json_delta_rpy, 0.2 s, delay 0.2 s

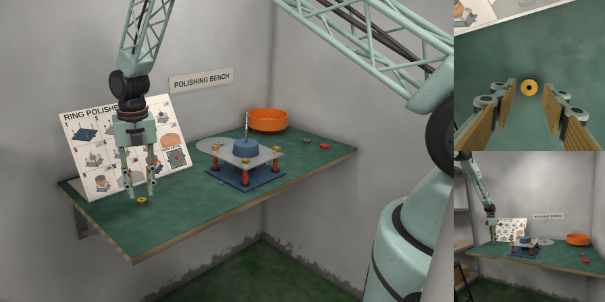R 858 123 56, 0 -1 -100, -40 -92 1, 44. Base. Camera -85 608 625, 68 -62 -39, -67 -74 1

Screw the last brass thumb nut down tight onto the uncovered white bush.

{"arm": {"position": {"x": -0.2, "y": 0.0, "z": -3.1}}}
